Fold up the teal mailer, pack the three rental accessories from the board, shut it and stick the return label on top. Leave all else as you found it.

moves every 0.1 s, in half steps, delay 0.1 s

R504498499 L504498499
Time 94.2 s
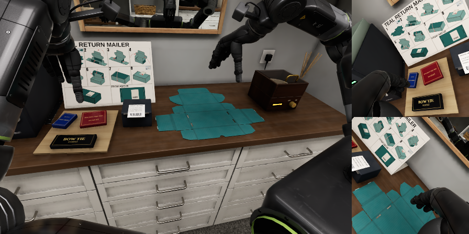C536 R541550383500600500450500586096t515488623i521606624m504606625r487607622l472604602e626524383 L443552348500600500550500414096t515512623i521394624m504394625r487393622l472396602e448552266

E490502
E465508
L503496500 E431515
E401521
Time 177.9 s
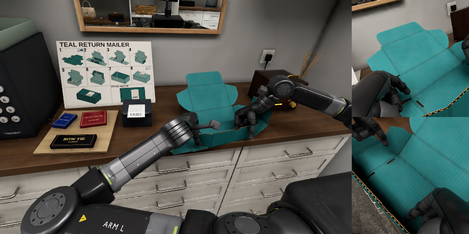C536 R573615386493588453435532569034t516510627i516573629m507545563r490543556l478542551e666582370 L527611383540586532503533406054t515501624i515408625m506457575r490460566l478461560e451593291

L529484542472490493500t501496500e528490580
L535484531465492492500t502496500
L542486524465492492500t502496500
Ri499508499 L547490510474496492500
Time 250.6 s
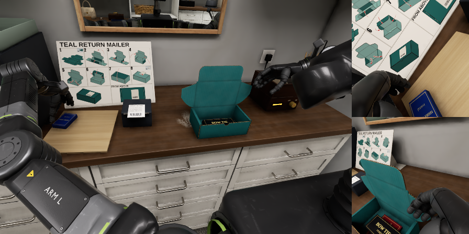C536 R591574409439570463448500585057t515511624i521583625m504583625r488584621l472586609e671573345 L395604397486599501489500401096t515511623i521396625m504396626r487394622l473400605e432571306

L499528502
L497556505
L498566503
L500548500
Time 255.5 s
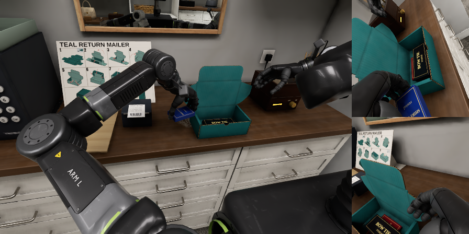C536 R592574409439570463448500585057t515511624i521583625m504583625r488584621l472586609e671573345 L514592385492599512414500449080t515501625i521407625m504406626r487406621l473410608e442570319

L609502530501526498500
L609504532500526500500
L605514541502526501500
L595526547503524499500
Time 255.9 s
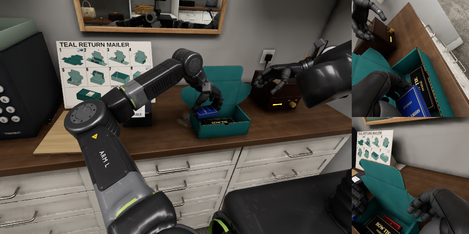C536 R592574409439570463448500585057t515511624i521583625m504583625r488584621l472586609e671573345 L536593391495599513406500465080t515501625i521407625m504406626r487406621l473410608e458569333

L570554542501518498500
L544574532501512498500
L518566517e520534509
L504542505503502499500e503520502
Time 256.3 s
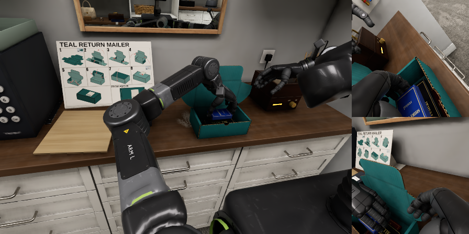C536 R592574410439570463448500585057t515511624i521583625m504583625r488584621l472586609e671573345 L552602400496599513402499478080t515501625i521407625m504406626r487406621l473410608e473574341

L497524498e498512499
L498520496t499483501i500510501m500505500l500501501e498512499
L499512497t500494501i500503501m500502500r500501500l500500501
L499506497t500501500i500499500m500499500r500499500
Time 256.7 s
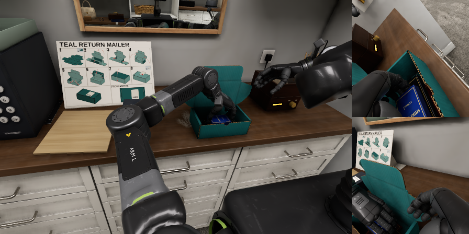C536 R592574409439570463448500585057t515511624i521583625m504583625r488584621l472586609e671573345 L552609401497599514402500479080t515501625i521407626m504406626r487406621l473409608e473577341

Lt500501500i500499500m500499500r500498500l500499499
Lt500501500i500498500m500498500r500498500l500496499
Lt500502500i500498500m500497500r500497500l500495498
Lt500503500i500496500m500496500r500496500l500494498
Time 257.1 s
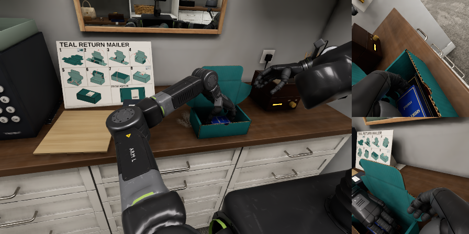C536 R592574409439570463448500585057t515511624i521583625m504583625r488584621l472586609e671573346 L552610401497599514402500479085t515504625i521405626m504404626r487404621l473410609e473578341

Li500496500
Lt500501500m500498500r500498500l500498499
Lt500499500m500498500r500498500l500499500
hold
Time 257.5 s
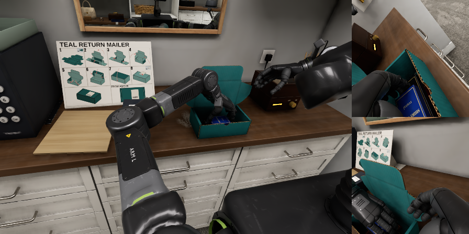C536 R592574409439570463448500585057t515511624i521583625m504583625r488584621l472586609e671573346 L552610401497599514402500479092t515507625i521400626m504400626r487400622l473405607e473578341

hold
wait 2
L495498497
hold
hold
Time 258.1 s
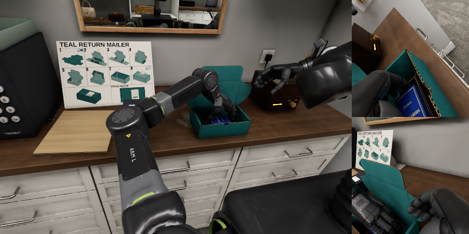C536 R592574409439570463448500585057t515511624i521583625m504583625r488584621l472586609e671573346 L552610401497599514402500479092t515506625i521400626m504399626r487399622l473405607e473578341

hold
L499474497
R498494499 L499452497500498500500
R495482509499498502500 L499436493498490499500i500499500m500499500r500499500l499497499
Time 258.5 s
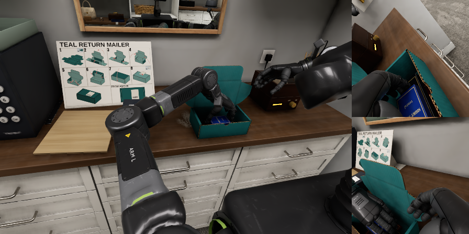C536 R592574409439570463448500585057t515511624i521583625m504583625r488584621l472586609e671573346 L552608401497599514402500479092t515506625i521400626m504399626r487399622l473405607e473577341

R493468521 L498442487495478497500t500501500l499493497
R487470534502498501500 L496456486494468494500t500502500i500499500l499493497
R484480544 L496474486492462493500
R482492547 L498488483490462494500e486480492
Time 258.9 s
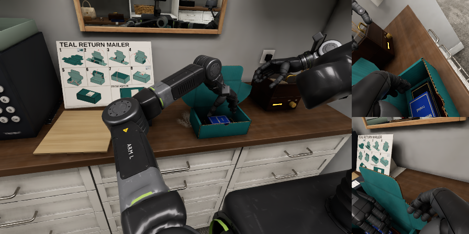C536 R590570415439569462447500585057t515511624i521583625m504583625r488584621l472586609e667571349 L552598399497599510407501464094t515507624i521398626m504398626r487398622l472399604e472571340

R484496548500500500500 L498490483490460494500t500501500i500499500r500499500
R484498548 L496492482491460495500
R484500548 L496494482491460495500t500501500
R481498549 L498492483491460495500
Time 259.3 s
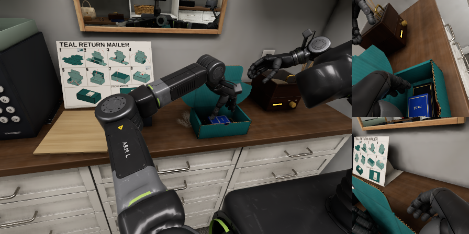C536 R588569425439569462447500585057t515511624i521583625m504583625r488584621l472586609e658570356 L552597396499600503420501440095t515508624i521398626m504398626r487397622l472398604e469568339

R482500547 L497492485492460493500
R482502547 L498494483492460493500
R484506544 L496494482490460494500
R482520531 L496494482490460494500
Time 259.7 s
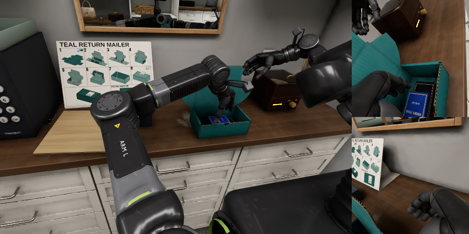C536 R584570436439569462447500585057t515511624i521583625m504583625r488584621l472586609e643566364 L552596392504600497442500419096t515509624i521399626m504398626r487397622l472398604e467565338

R485534519 L496496482490460494500m500499500
R487546506 L496500482491460495500e501484498
R488548498e507524499 L498506483491462495500e502486501
R488550493e516526495 L497526485493466496500
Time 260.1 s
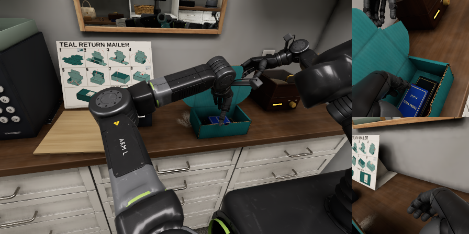C536 R582577439439569462447500585057t515511624i521583625m504583625r488584621l472586609e640568365 L551596390508599493463496407096t515509624i521399626m504398626r487397622l472398604e467563337

R488546493 L496544486493472496500
R491532495 L496538491
L498516496498494499500
hold
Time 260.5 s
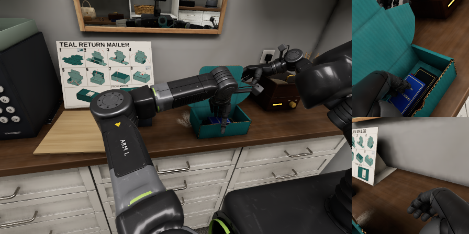C536 R580585438439569462447500585057t515511624i521583625m504583625r488584621l472586609e643573364 L551603388512599490477493403096t515509624i521399626m504397626r487397622l472398604e467564337

R500496496
hold
R500498496 L498504499
R499496493 L498514499
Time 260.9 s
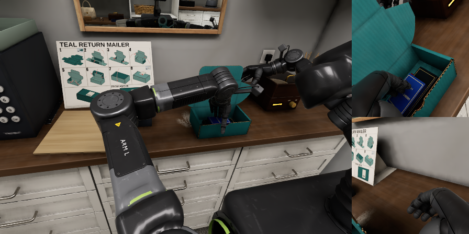C536 R580585438439569462447500585057t515511624i521583625m504583625r488584621l472586609e644573364 L551603388512599491478493403096t515509624i521399626m504397626r487397622l472398604e467564338

R500496491 L498524499
R500496491 L499526497
R503498483 L498524496498502499500m500499500
R507500467497502501500 L498522496
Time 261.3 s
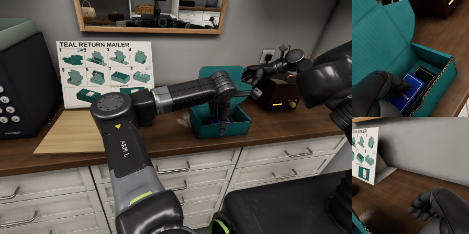C536 R581585437439569462447499585057t515511624i521583625m504583625r488584621l472586609e645574364 L551606388512599493478495403096t515509624i521399626m504398625r487397622l472398604e467566338

R508502454495502504500
R506502448493500508500
R496500450494498510500t500498500
R484494454493498512500 Lm500498502
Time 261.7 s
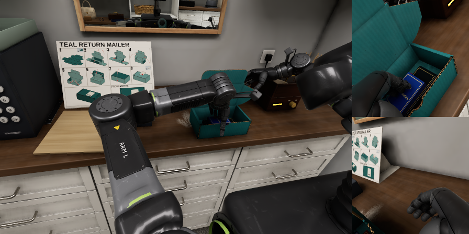C536 R582586428436566460448500585054t514514624i521583625m504583625r488584621l472586609e653577359 L551606388512599494477497403096t515509624i521399626m504398624r487397622l472398604e466567337

R472490461492500514500t502495500
R462486469489500515500
R457484478489500515500t503500500r500496500l500496500 Lm500497503
R454486483491502511500t503509500i500496500m500498500e496502502
